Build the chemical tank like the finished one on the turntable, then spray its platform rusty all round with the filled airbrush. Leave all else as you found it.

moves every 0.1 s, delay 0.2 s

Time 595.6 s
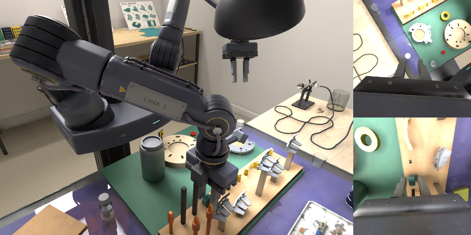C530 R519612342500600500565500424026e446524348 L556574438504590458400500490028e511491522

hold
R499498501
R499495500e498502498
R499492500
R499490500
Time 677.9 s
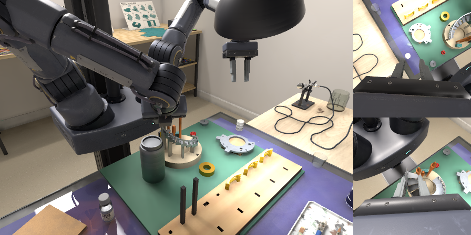C530 R490589395491574566599499514027e428505354 L557574438504591458400500490035e527510536

R499507500
hold
hold
R499501500500500500508
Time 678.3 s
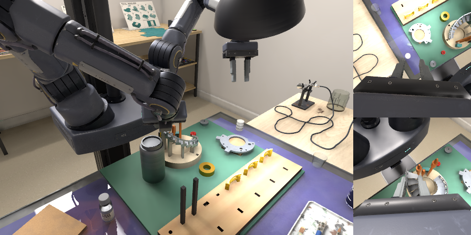C530 R490591395491574566599499514027e429506353 L556574438504591458400500490035e527510536

hold
hold
R498501501499500500500
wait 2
R499494500
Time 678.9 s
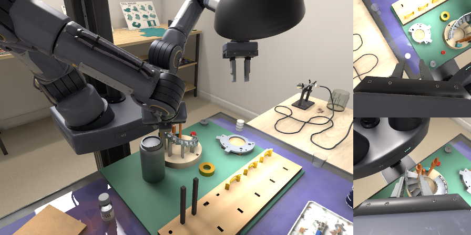C530 R490592395491575566599499514035e428506353 L557574438504591458400500490035e527510536

R499485500
R500471498500501500500
R502456494499503500500
R508458478495510500487
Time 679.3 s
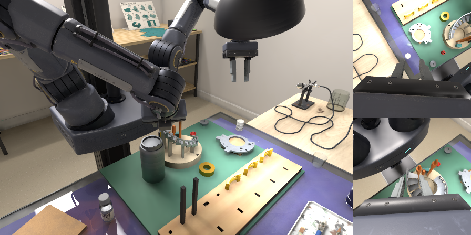C530 R490588395492575566599499514035e426504355 L557574438504591458400500490035e527510536

R517478456490521501500
R523497436486531502500
R524505430485534503500
R524506427484535504500
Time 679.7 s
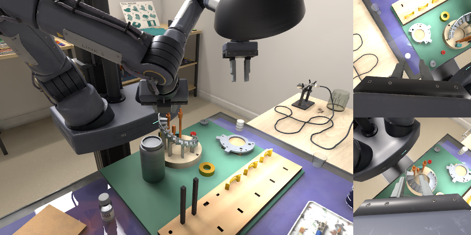C530 R495575383503581559600501493035e421498360 L556574438504591458400500490035e527510536

R523507428484534506500
R523508428485534508500
R521509432487532509500
R516511447490526507500
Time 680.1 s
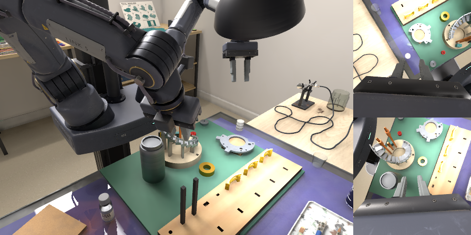C530 R505578354520592534585501448022e426499360 L556574438504591458400500490035e527510536

R508514470494515504500
R502513489497506502500
hold
hold
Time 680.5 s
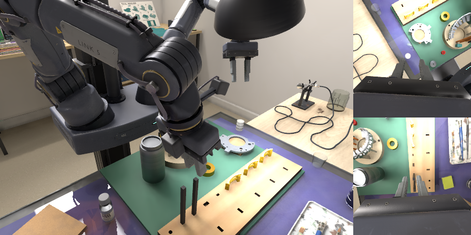C530 R511583335520596518566500425022e433502359 L557574438504591458400500490035e527510536

hold
hold
hold
R499509500500501500500
R499518501500503500500
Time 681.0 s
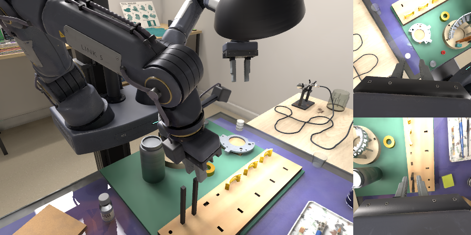C530 R511584335520597517565500424022e433502359 L556574438504591458400500490035e527510536

R499523501
R499521500
R499513500
hold
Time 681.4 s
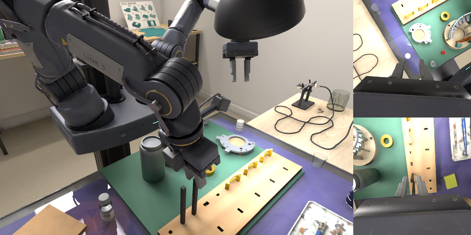C530 R511591336520597517563500423022e435504357 L556574438504591458400500490035e527510536

hold
R499499500500500500486
hold
hold
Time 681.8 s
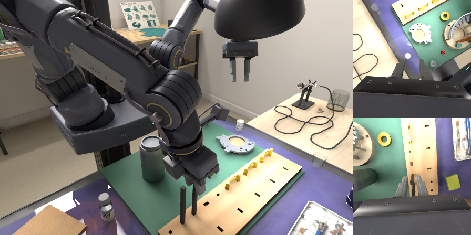C530 R511593336520597516563500423022e435504357 L556574438504591458400500490035e527510536

hold
hold
R499496500
R499492500
R499488501
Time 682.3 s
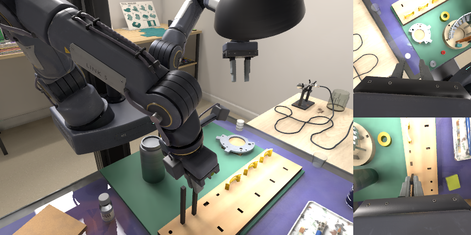C530 R511593335520597516563500423008e435504357 L556574438504591458400500490035e527510536

R499489501
R499492500
hold
hold
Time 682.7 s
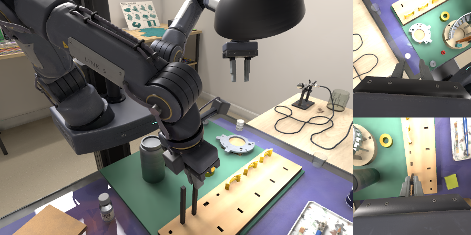C530 R511589336520597516563500423008e434503358 L556574438504591458400500490035e527510536

hold
R499493502
R499486505500503500500
R501479518500512499500
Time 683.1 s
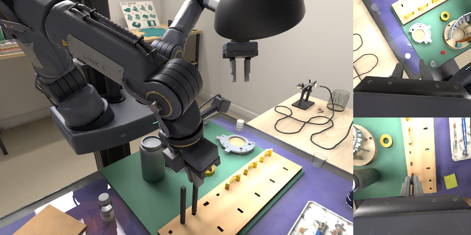C530 R511588336520597517563500423008e434503358 L557574438504591458400500490035e527510536

R503478534500522500500
R504477549500532500500
R504481556500537500500
R504482559500540500500
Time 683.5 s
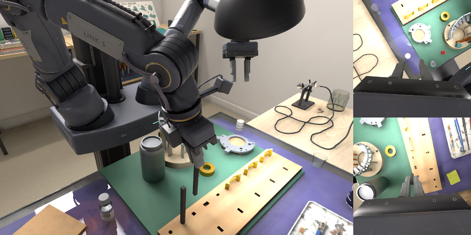C530 R512580348524597510540500408008e430494368 L556574438504591458400500490035e527510536

R504483560501541500500
R504483559501541500500
R503485559501541500500
R503492560500541501500e510489543
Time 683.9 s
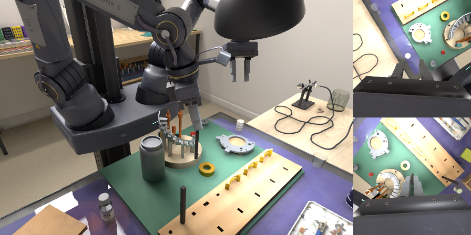C530 R514573372526597496484500401008e428484385 L557574438504591458400500490035e527510536

R502501561500541501500e517493544
R502511558501538500500
R501518550501533499500
R500525532501522500500
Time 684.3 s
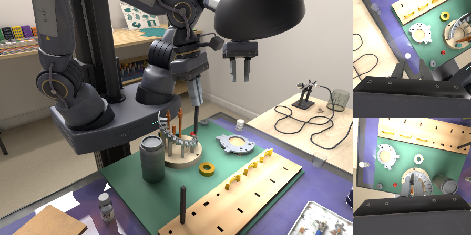C530 R516573395519597483435500424008e434481402 L557574438504591458400500490035e527510535

R499528515500511500500
R499527505
R499521502
R499513500
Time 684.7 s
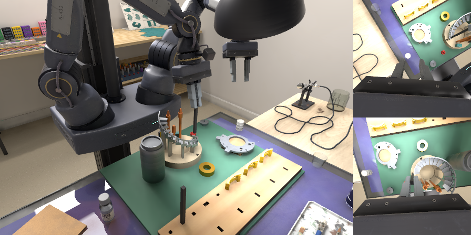C530 R516584404515597479420500440008e442483410 L557574438504591458400500490035e527510535

R499506499
R499502500
hold
hold
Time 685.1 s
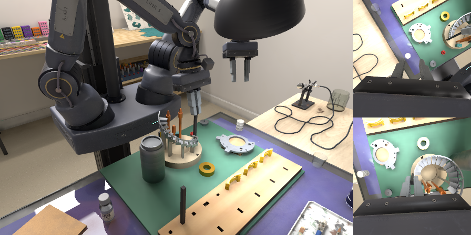C530 R516587404515597480420500440008e444484411 L557574438504591458400500490035e527510535

hold
R499500500
R499501500499499499500
R499502500
R498504500500499500500
R499507500
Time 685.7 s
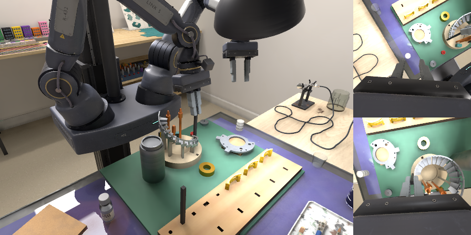C530 R516588404516596479421500439008e444484411 L557574438504591458400500490035e527510536

R499509500
R499510500
R499510500
R499507500
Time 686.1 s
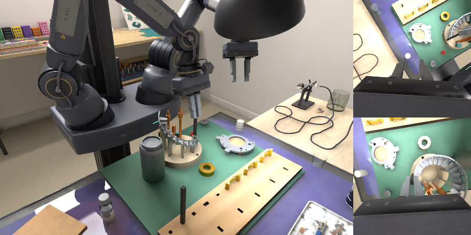C530 R516591404516597480421500438008e447485411 L557574438504591458400500490035e527510536

hold
hold
R498501500500500500507
hold
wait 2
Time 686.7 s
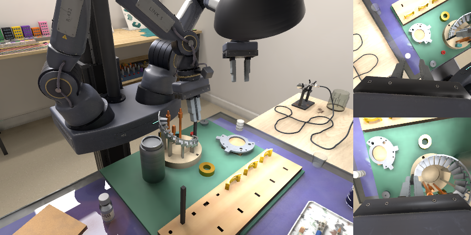C530 R516593404516597479421500439008e447485412 L557574438504591458400500490035e527510536

hold
hold
R499495501
R499488501
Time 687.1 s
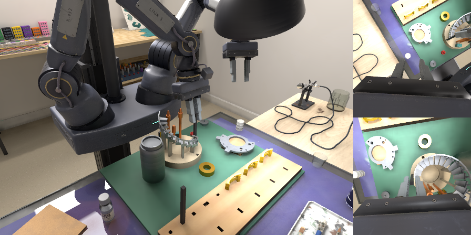C530 R516594404516597479421500439015e448485412 L557574438504591458400500490035e527510536

R499475499
R498461497
R496460484500499499507
R493475464
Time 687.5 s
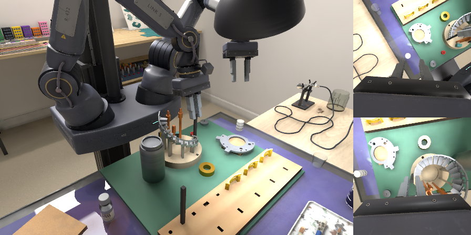C530 R516587404516597479421500439015e442483410 L557574438504591458400500490035e527510536

R491491445500499500500
R490500438
R489503436500499500500
R488503437
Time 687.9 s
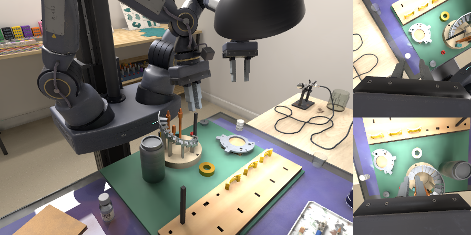C530 R514578388517597480422500437022e436482401 L556574438504591458400500490035e527510536

R488502435500499500500
R489500438
R489500437499499500500
R489500438499499500500
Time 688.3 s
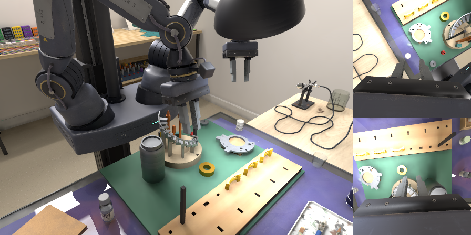C530 R510579362517597481423501436022e434484390 L557574438504591458400500490035e527510536

R489501439
R489503445500499500500
R492507460
R495511477
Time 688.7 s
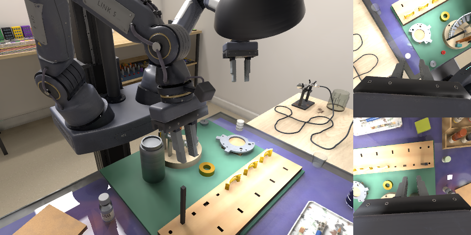C530 R506580337516597481424500435022e435488380 L557574438504591458400500490035e527510536

R498510492
R499505499
hold
hold
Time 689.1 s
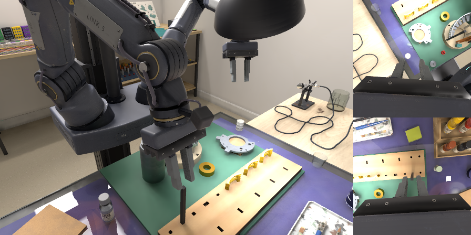C530 R504584329517597481424500435022e436490377 L557574438504591458400500490035e527510536

hold
hold
R499509501500501499500
R499518501500502499500
R499523501500502500500
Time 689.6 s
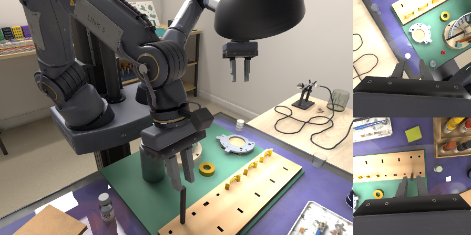C530 R504585329517597481424500435022e436490377 L556574438504591458400500490035e527510536

R499520500
R499513500
hold
hold
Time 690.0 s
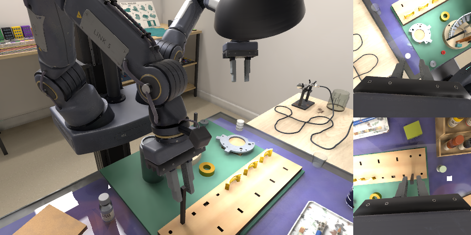C530 R504593329516597480423500437022e440492375 L557574438504591458400500490035e527510536

R499499501499500500486
hold
hold
R499499500
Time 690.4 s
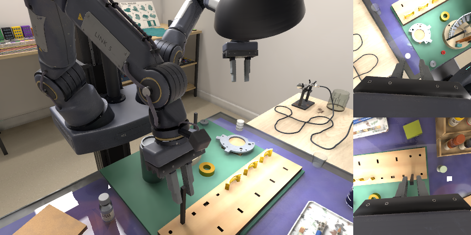C530 R504593329516597479423500436017e440492376 L557574438504591458400500490035e527510536

hold
R499495500
R499492500
R499489500
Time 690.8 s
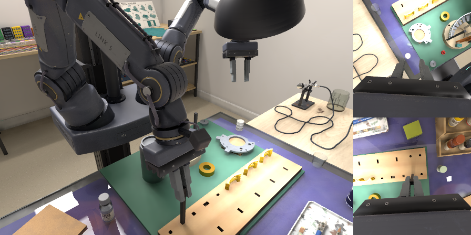C530 R504593329516597480423500437008e440492376 L557574438504591458400500490035e527510536

R499489500
R499492501
hold
hold
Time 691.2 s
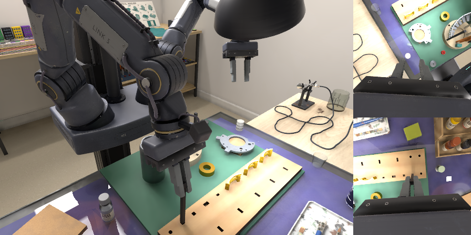C530 R504589329516597480423500437008e438491377 L556574438504591458400500490035e527510536

hold
R499492500
R497484502500503499500
R490477512500516499500
R483476525501530500500
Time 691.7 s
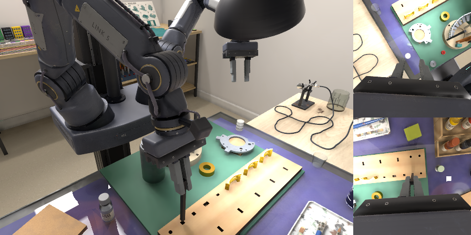C530 R504586329516596479422500437008e437490378 L557574438504591458400500490035e527510536

R486477541501540500500
R494480552500543500500
R505484558500541501500
R513485560500537501500
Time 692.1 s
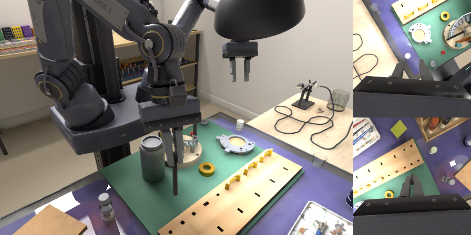C530 R500577344505597475402501482008e435484392 L556574438504591458400500490035e527510536

R520487560500533500500
R524488559500529500500
R526490558501526500500
R526494554501523500500
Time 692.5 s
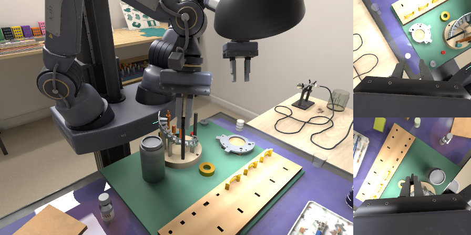C530 R507571368492596475404500529008e443484406 L557574438504591458400500490035e527510535

R519507539500516500500
R511520523500509500500
R504529509501504499500 L498499500
R501532503501502499500
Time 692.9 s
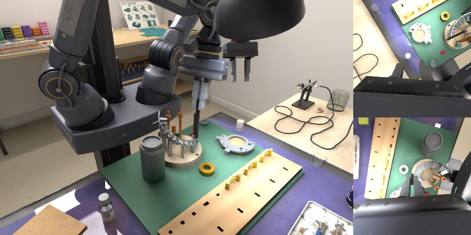C530 R516574385486596477414500551008e453488415 L557574438504591458400500490035e527510535

R499528500
R499522500
R498513500
R498506500
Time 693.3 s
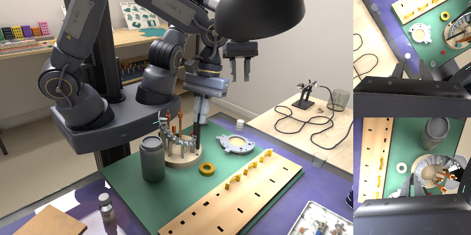C530 R516585386486597478415500553008e458491415 L556574438504591458400500490035e527510536

R499502500
hold
hold
hold
